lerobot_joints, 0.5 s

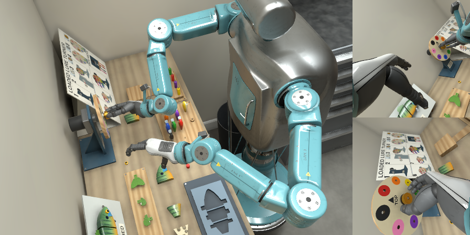R joints 97 9 -113 91 30 -98 -119, 620 -92 201, 100 5 -2, 3 -79 -62, 46, tips 15 16 125, 24 77 125, 7 78 125. L joints 82 67 -73 124 47 -39 44, 535 186 264, 45 -25 -86, -74 43 -51, 96, tips 15 12 123, 21 -106 124, 4 -106 125. Torso joints 333. Base. Camera 550 783 1182, -13 -61 -78, -95 29 -8
{"right_j1.pos": 97.4, "right_j2.pos": 8.6, "right_j3.pos": -113.5, "right_j4.pos": 91.4, "right_j5.pos": 30.1, "right_j6.pos": -98.4, "right_j7.pos": -118.8, "right_grip.pos": 48, "right_thumb_x.pos": 15.1, "right_thumb_y.pos": 15.9, "right_thumb_z.pos": 124.5, "right_index_x.pos": 23.9, "right_index_y.pos": 77.2, "right_index_z.pos": 125.1, "right_middle_x.pos": 6.7, "right_middle_y.pos": 77.6, "right_middle_z.pos": 125.5, "left_j1.pos": 82.4, "left_j2.pos": 66.7, "left_j3.pos": -72.9, "left_j4.pos": 123.9, "left_j5.pos": 46.6, "left_j6.pos": -38.9, "left_j7.pos": 44.3, "left_grip.pos": 100, "left_thumb_x.pos": 15.2, "left_thumb_y.pos": 12.0, "left_thumb_z.pos": 123.1, "left_index_x.pos": 21.2, "left_index_y.pos": -105.7, "left_index_z.pos": 124.2, "left_middle_x.pos": 4.1, "left_middle_y.pos": -106.2, "left_middle_z.pos": 125.3, "t1.pos": 332.7, "forward.pos": 0.0, "left.pos": 0.0, "turn_left.pos": 0.0}

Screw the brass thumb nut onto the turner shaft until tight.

{"right_j1.pos": 97.3, "right_j2.pos": 8.5, "right_j3.pos": -113.4, "right_j4.pos": 89.9, "right_j5.pos": 29.9, "right_j6.pos": -96.9, "right_j7.pos": -119.3, "right_grip.pos": 39, "right_thumb_x.pos": 15.1, "right_thumb_y.pos": 21.1, "right_thumb_z.pos": 124.5, "right_index_x.pos": 23.9, "right_index_y.pos": 73.0, "right_index_z.pos": 125.1, "right_middle_x.pos": 6.7, "right_middle_y.pos": 72.3, "right_middle_z.pos": 125.5, "left_j1.pos": 82.4, "left_j2.pos": 66.7, "left_j3.pos": -72.9, "left_j4.pos": 123.9, "left_j5.pos": 46.7, "left_j6.pos": -38.8, "left_j7.pos": 44.3, "left_grip.pos": 100, "left_thumb_x.pos": 15.2, "left_thumb_y.pos": 12.0, "left_thumb_z.pos": 123.1, "left_index_x.pos": 21.2, "left_index_y.pos": -105.7, "left_index_z.pos": 124.2, "left_middle_x.pos": 4.1, "left_middle_y.pos": -106.2, "left_middle_z.pos": 125.3, "t1.pos": 332.7, "forward.pos": 0.0, "left.pos": 0.0, "turn_left.pos": 0.0}
